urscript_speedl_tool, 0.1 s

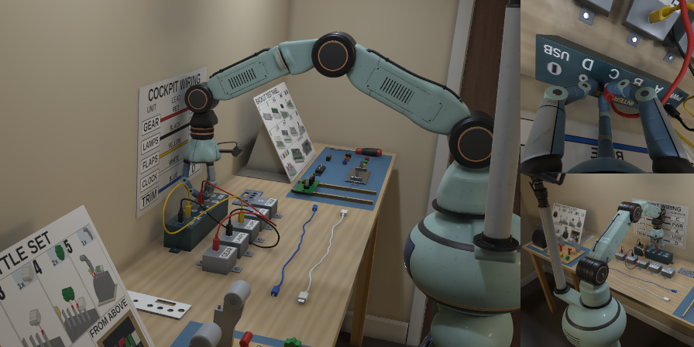R -112 547 1610, 4 100 -5, -40 -3 -92, 16, tips 0 -25 147, 12 2 144, -11 0 143. Base. Camera 636, 2 29 96, 100 -7 0

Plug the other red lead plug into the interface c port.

speedl(in_tool([0.001, 0.008, 0.009, 0.00, 0.00, 0.00]), a=5)
rq_move(253)
set_thumb([0.000, 0.000, 0.000])
set_index([0.000, 0.000, 0.000])
set_middle([0.000, 0.000, 0.000])
set_base([0.000, 0.000, 0.00])
